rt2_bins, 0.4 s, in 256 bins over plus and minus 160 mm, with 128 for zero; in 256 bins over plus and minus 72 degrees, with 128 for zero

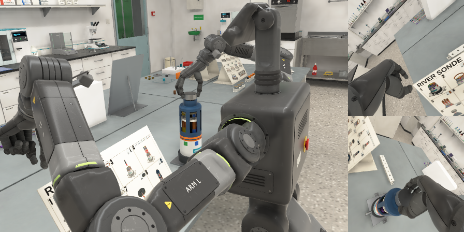R 380 -249 304, -1 0 -100, 78 62 0, 47, tips 14 16 124, 21 79 126, 4 78 126, -12 72 122, -27 75 109. L 382 439 333, 0 0 -100, -100 0 0, 9, tips 15 -30 124, 15 -65 125, 6 -43 74, -10 -40 66, -22 -39 60. Base. Camera -161 747 626, 50 -80 -34, -85 -52 -3

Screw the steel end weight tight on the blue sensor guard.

0 128 128 128 128 128 52 170 128 126 129 128 130 128 128 129 128 128 128 128 128 128 128 128 128 128 128 128 128 230 128 128 128 128 128 128 128 128 128 128 128 128 128 128 128 128 128 128
